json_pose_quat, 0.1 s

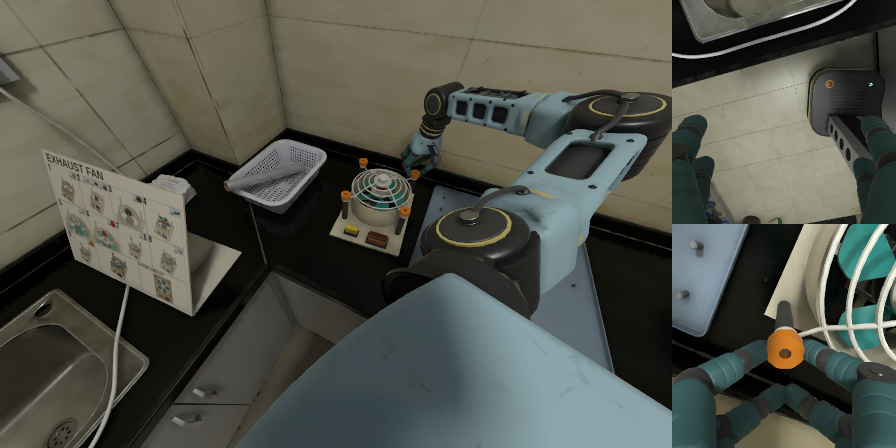R 310 -660 113, 11 -10 -99, 69 73 0, 19, tips 19 -17 130, 19 19 131, -19 6 126, -19 -5 126. L 230 391 296, 0 0 -100, 0 -100 0, 112, tips 19 66 131, 19 -66 131, -19 -66 131, -19 66 131. Base. Head -48 51. Camera 101 -57 565, 42 -46 -78, -74 -67 0
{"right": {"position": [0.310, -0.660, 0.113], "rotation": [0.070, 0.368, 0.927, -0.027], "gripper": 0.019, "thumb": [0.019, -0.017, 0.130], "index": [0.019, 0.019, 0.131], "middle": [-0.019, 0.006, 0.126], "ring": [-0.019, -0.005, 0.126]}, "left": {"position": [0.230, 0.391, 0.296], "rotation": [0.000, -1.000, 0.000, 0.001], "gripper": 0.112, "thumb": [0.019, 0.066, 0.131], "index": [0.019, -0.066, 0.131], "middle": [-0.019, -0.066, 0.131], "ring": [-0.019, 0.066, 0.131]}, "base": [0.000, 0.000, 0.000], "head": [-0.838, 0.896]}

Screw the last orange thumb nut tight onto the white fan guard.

{"right": {"position": [0.302, -0.666, 0.114], "rotation": [0.060, 0.616, 0.784, -0.046], "gripper": 0.004, "thumb": [0.019, 0.007, 0.118], "index": [0.019, -0.018, 0.110], "middle": [-0.019, -0.015, 0.113], "ring": [-0.019, 0.016, 0.113]}}
